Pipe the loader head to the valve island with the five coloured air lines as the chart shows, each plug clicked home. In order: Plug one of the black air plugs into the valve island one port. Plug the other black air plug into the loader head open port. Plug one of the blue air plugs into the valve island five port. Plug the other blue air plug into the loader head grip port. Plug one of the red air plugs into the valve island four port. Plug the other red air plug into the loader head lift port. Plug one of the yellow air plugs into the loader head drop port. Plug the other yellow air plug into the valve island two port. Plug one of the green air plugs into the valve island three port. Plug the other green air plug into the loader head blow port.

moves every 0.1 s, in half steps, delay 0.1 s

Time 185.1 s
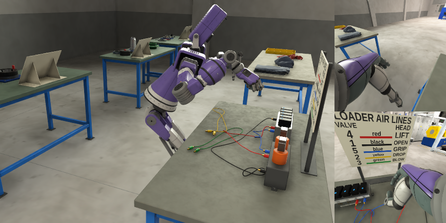C520 R617604619539587531562500422009t517530606i518565608m507543574r490540566e523608609 L641638826531587461421500438096t515512623i521394624m504394625r487393622e550646833

B492472500
B492470499
B491468499
B490466500
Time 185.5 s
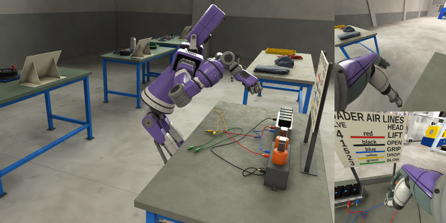C520 R612604607539587531562500422009t517530606i518565608m507543574r490540566e517608597 L636638813531587461421500438096t515512623i521394624m504394625r487393622e545646821

B490464500
R500500500 B489462500
B489462500
B489462500
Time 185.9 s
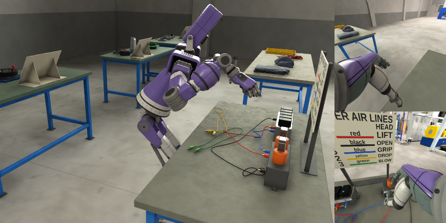C520 R605604592539587531562500422009t517530606i518565608m507543574r490540566e511608581 L630638798531587461421500438096t515512623i521394624m504394625r487393622e538646805

B490463499
B490464499
B490465500
B490467500
